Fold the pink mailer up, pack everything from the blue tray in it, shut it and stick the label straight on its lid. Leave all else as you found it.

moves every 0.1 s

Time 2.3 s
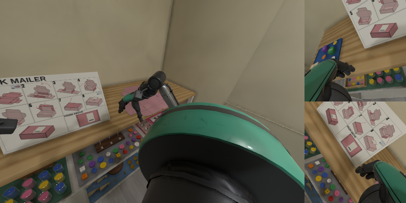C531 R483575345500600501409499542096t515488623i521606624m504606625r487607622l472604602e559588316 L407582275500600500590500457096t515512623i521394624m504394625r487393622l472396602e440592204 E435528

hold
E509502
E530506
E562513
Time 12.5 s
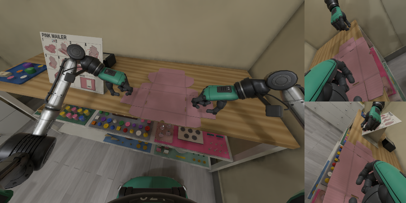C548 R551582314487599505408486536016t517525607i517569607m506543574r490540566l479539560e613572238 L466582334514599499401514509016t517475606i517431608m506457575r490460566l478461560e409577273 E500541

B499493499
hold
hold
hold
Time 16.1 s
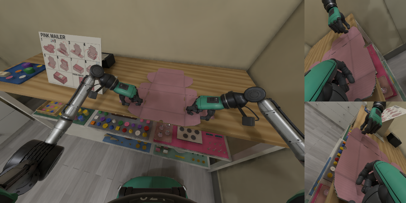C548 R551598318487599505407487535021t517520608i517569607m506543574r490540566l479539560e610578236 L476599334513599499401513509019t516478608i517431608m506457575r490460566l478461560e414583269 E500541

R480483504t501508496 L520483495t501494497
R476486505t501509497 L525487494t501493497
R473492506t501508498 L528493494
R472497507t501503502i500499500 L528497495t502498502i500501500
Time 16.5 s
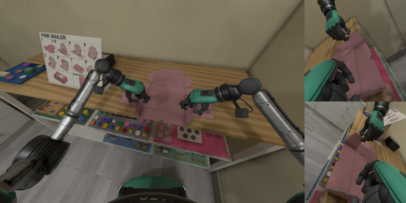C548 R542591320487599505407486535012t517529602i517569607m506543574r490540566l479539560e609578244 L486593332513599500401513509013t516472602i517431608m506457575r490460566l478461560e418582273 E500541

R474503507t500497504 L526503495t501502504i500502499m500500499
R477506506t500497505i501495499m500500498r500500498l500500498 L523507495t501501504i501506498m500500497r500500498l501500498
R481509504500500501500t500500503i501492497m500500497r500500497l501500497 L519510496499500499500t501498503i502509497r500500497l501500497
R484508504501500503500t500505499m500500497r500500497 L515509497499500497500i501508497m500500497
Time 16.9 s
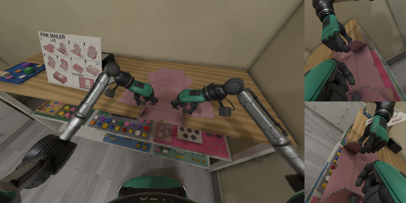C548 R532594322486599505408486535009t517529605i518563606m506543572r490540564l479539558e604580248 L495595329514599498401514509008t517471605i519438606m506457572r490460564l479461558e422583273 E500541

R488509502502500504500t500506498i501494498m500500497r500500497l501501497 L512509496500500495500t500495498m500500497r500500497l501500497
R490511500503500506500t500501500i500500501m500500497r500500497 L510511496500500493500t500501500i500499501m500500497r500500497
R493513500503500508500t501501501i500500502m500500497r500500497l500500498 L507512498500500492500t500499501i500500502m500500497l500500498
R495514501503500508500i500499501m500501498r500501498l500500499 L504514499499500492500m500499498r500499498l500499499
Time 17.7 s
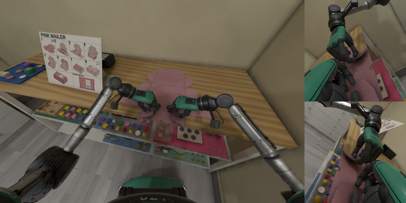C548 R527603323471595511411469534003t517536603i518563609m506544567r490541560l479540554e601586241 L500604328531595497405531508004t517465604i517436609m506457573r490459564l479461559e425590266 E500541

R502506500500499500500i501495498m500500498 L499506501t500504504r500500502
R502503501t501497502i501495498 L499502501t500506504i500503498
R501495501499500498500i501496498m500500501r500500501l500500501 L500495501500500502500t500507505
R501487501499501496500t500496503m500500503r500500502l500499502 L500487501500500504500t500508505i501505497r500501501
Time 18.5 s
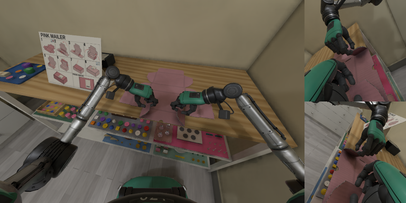C548 R533595321479598502409480535007t518532606i518565608m506544572r490541562l479540556e604582246 L494596330520598492402520509011t517471609i517434608m506456574r490460566l479461560e423585272 E500541

R526498496484497502500i500499500m500500504r500500502 L474498508485502504500t500496497
R526502497485497502500t500502500i500499499r500500504l500499503 L474503508485502505500t500496498i500503499
R518506499490498501500t500505500i500499499 L482507506490501504500t500496499i500500501
Rt500504500i499501501 L492510503i499498503
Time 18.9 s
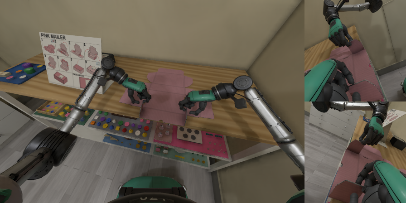C548 R541594320475596486408482536006t518535606i518567607m506544573r490541566l478539559e606579248 L487593331516596477402518508006t517467606i518436602m506456574r490460566l479461560e423580278 E500541

Rt500502500 Lt500499500i499496505
Rt500499500 Li499496505
Rt500499500 L498510501t500499500i499496505
Rt499500500 Lt500498500
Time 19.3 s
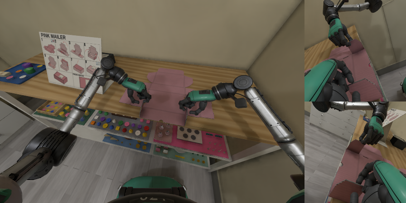C548 R541594320476596485408482536006t518535606i517568608m506544573r490541566l478539559e606579249 L486593331516596477402518508006t517465606i518432603m506456574r490460566l479461560e423580278 E500541

Rt500501500 Li498496505
Li498496505
hold
L498509501499500502500i499497504
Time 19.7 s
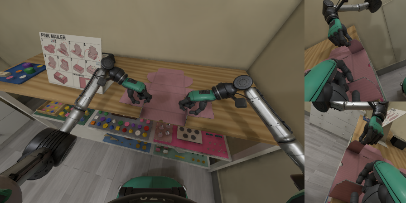C548 R541594320476596485408482536005t518536606i517568608m507544573r490541566l478539559e606579249 L486594331516596477402518508007t517464606i518428604m506456574r490460566l479461560e423580278 E500541

Li499497504
Rt500496500i500499500 L498509502
Rt500500498i501495498m500499500r500500498l501500499 Lt500502499i499502503r500500499
Rt501505496i502491496m500500497r500500497l501500497 Lt501498497i500507501m500500497r500500497l500500498
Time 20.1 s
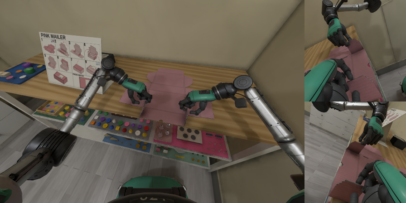C548 R541594320476596485408482536005t518535605i518566607m507544572r490541565l479539559e606579249 L486594331516596477402518509010t517465606i518424605m506456574r490460566l479461560e422580278 E500541

Rt501510495i502489496 Lt500500498i499506501
Rm500500497r500500497l501500497 Lt500501500m500500497r500500497l501500497
Rt501505498m500500497r499500497l501500497 Lt500501500m500500497r500499498
Rt500503499i500496499m500500497 Lr500499498l500499498
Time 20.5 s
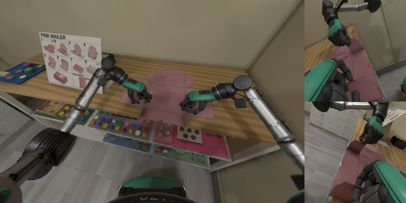C548 R541594320476596485408483536000t519542602i519558604m507544567r490540561l480539555e606579249 L486594331516596477402518509008t518465605i518427604m506456570r490460562l479461557e422580278 E500541

Rt500504499i500495499m500500497r500500497l500500498 Lt500499500i499503503m500500498r500499498l500499498
Rt500504499m500500497l500500498 Lt500498500m500500498r500499498
Rt500505499i501493498r500501497 Lt501498499i500504502r500499498l500500498
Rt501506498m500501498l500501498 Lt501498499i500504502m500500498r500499498
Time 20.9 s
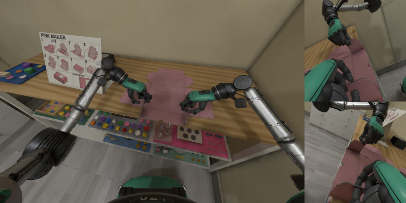C548 R541594320476596485408482536000t518543602i519558605m507544564r490541558l479539553e606579249 L486594331516596477402518509005t518463604i518430603m506456568r490459560l478460554e422580278 E500541

Ri502492497r500501498 Lt500498499
Rm500501499r500501498 Lt500498499i500503503m500500498r500499499l501499499
Rl500501499 Lt500497499i500503504r500500499
Rt500506498r499501499 Lt500497499i499502504m500499498r500500498l500499499
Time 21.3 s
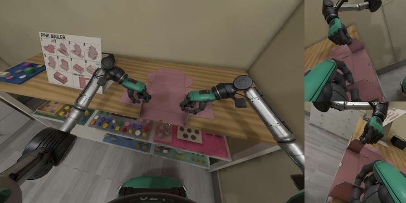C548 R541594320476596485408483536000t519543602i520558606m507545563r490542556l479540551e606579249 L486594331515596477402518508000t518460603i519435601m506456566r490458559l479459553e422580278 E500541

Lt500496499i499503504r500500498l500500499
Lt500495499i499502504r500499498l500500499
Lt501495499i500502504m500500499l500500499
Ri500491496r500501499l500501500 Lt500496499i499502504m500500499
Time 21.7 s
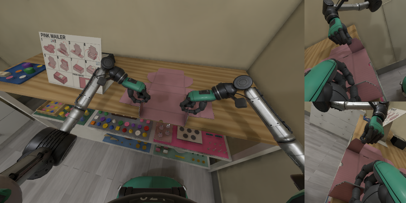C548 R541594320476596485408483536000t519543603i520558606m507545563r490542556l478541551e606579248 L486594332515596477402518508000t519455602i519439600m506455564r490457557l478459552e423579278 E500541

Lt501495498i500502504
Li500503504m500500499l500499499
Lt501495498r500500499
Li500504504
Lt501494497i500504503
hold
L500508499
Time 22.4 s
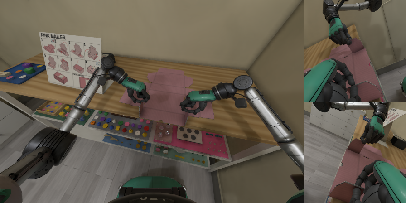C548 R541594319476596485408482536000t518543603i519558606m507545563r490543556l478542551e606579249 L486593332515596477402517508000t519455603i519439601m506455563r490457556l478458551e423579278 E500541

R500502501 L503500498t500499500i499501504m500500502r500501502l501501502
R500501501 L507492497t499510503i498496505m500501507r500502507
L506492498t499516502i498492505m500501507r500502506l501503507
Lt499518503m500500506l500502504
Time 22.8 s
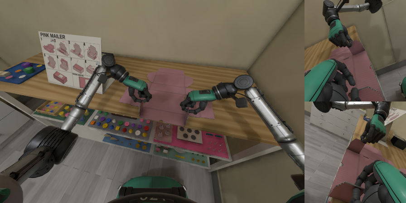C548 R541593319476596485408483536000t518543603i519558607m507545563r490543556l478542551e606579248 L488591330514596476402517508001t518462605i518436606m506456569r490459561l479459554e423579278 E500541

R499501500 L500504500t499512502m500500506r500500502
Rt501508497i502490494 L500509500t500508502r500500502l500500502
L500513500
L500516500t499502503i500503500r500500503l501500503
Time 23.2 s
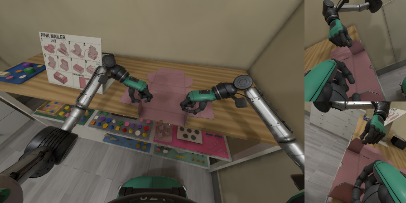C548 R541594319476596485408483536000t518543604i518558607m507545563r490543556l478542551e606579248 L488592331515596477402517508010t518470602i517433608m506456574r490459564l478461558e424579278 E500541

L500515500t499501504i501505500
hold
Lt500497501i501505500
Lt500501500i500505500
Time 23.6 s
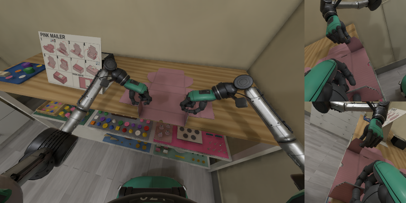C548 R541593319476596485408483536000t518543604i518558607m507545563r490543556l478542551e606579248 L488595330514596476402516508009t518471606i518438608m506456575r490459566l479461560e424580277 E500541

Li500505500
Li500505500
L500500500i501505500
Li501505500
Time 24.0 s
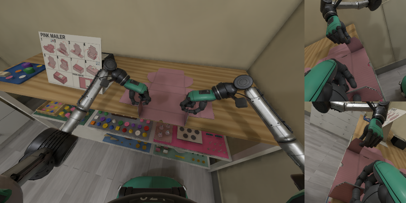C548 R541593319476596485408483536000t518543604i518558607m507545563r490543556l478542551e606579248 L488595330514596476402517508007t517472606i519444608m506456575r490459566l479461560e424580277 E500541

Li501505500
Lt500498500i500501499m500500499
Lt500493498i500504497m500500497r500500498l500500498
Lt500496500i500501500m499500500r500501500l500501500
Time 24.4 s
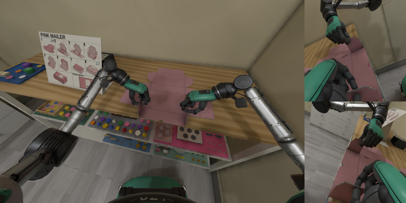C548 R541593319476596485408483536000t518543604i518558607m507545563r490543556l478542551e606579248 L488595330514596476402517508003t517470606i519448607m506456574r490459566l479461559e423580277 E500541

Lt500498499i500502499l500501500
Lt501495497i501505498m500501497r500500498l500500499
Lt501491495i502509495r500500497l501500497
Lt501490495i502508495
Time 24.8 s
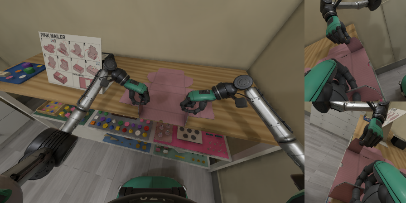C548 R541593319476596485408483536000t518543604i518558607m507545563r490543556l478542551e606579248 L488595331514596476402516508000t518468607i520453605m506455574r490460564l479461558e423580277 E500541

Lm500500497r500500497l501499497
Lm500500497r500500497l501499497
Lt501492494m500500497
Lm500500497r500500497l500500498
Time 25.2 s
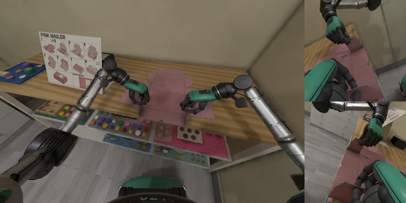C548 R541593319476596485408483536000t518543604i518558607m507545563r490543556l478542551e606579248 L488595331514596476402516509000t518467607i520452606m506453571r491460560l480460554e424580277 E500541

Lm500500497l500500498
Rt501507498i502490493 Lm500500497r499499498
hold
Lm500500497r499499499l500499499
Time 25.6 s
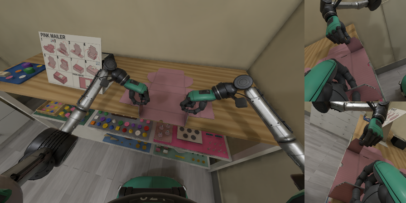C548 R541593319476596485408483536000t518543604i518558607m507545563r490543556l478542551e606579248 L488595330514596476402516508000t518466607i520451606m506453568r490460558l479460552e423580277 E500541

R500501499 L500501499
R499501491e500503492 L499501491
R498501482 L498500482m500501498r500499499l500499499
R497501474 L497500474
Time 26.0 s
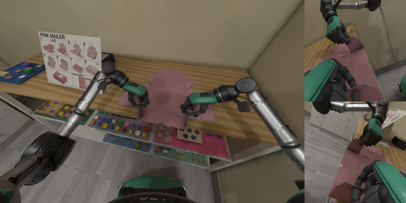C548 R541593314476596485408483536000t518543604i518558607m507545563r490543556l478542551e606579245 L487595325514596476402517508000t518466606i520451606m506453565r490459557l478459551e422582274 E500541

R496501469 L496501469
R496501467 L496501468i502508495m500501498r500498499
R496501469 L496501469
R496501473 L496500472e492509480
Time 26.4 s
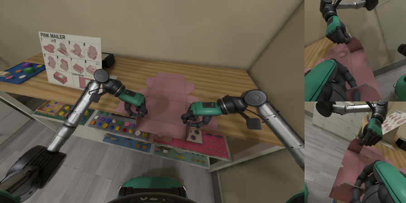C548 R539594301476596485408483536000t518543605i519557606m507545563r490543556l478542551e610578234 L486596312514596476402517508000t518465606i520451606m506455563r490457556l478459551e416586265 E500541

R497500478t502506497i502492495 L497500478t500495498i501506496
R498500486t501502499i501497499 L498500488t500498499i500502499
R499500495t500499500i500501500 L500500496t500501500i500499500m500500501r500501500
Ri499502500 Lt500502500
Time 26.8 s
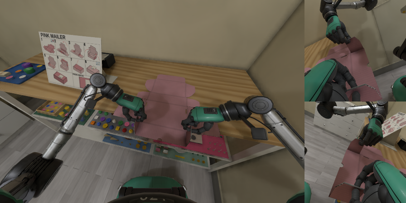C548 R538594296476596485408483535000t518542605i519558607m507545563r490543556l478542551e611578228 L485595307514596476402517508000t517466607i520450606m506455563r490457556l478459551e414588261 E500541

Rt499498500i499503500 Lt500503500i499498500
Rt500497500i500503500 Lt500503500i499497500
Rt500492500i499505500m500499502r500499501l500499501 Lt500505500i499493501m500500501r500500502l500501501
Rt500491501i499503501m500499505r500499502 Lt500505500i498489501m500502504r500500504l501502503
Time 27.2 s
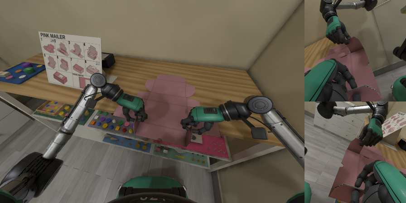C548 R538594296476596485408483535002t518537605i518562607m507545564r490542556l478541551e611578228 L485595307514596476402517508006t517471606i519445607m506455564r490458557l478459551e414588261 E500541

Rm500498507r500498506l501498505 Lt500502500i499490501m500501503r500501503l501502505
Rt500496501m500499507r500499504l501499504 Lt500499500m500501507r500502506
R501497501t500497500i500501500m500500506l501499506 L499497501i499496501m500500506r500501505
R506485507502500498500r500498503 L497484508503500500500m500500503l500500502
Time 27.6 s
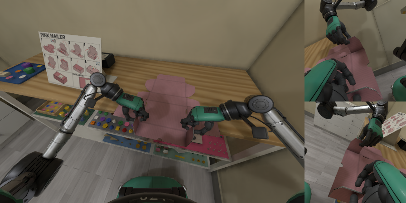C548 R539593297477596485408483535008t517531606i518564608m507543572r490541561l478539557e611578228 L485594308514596476402517508010t517471607i518436608m506456572r490460563l479461556e414588261 E500541

R511474514505501497500t500497500i500502500r500498503l500499504 L495473517506499500500t500502500i499496500m500500504r500500502
R518478524509502496500t500496500i500503500m500500501r500499503l500500502 L493476530510498500500m500500502r500500502l500500502
R524489532511502494500r500500502 L490487539512498501500l500500502
R526497536510501494500t499497500i499503500 L490496544511499501500t500502500i500498500m500500501
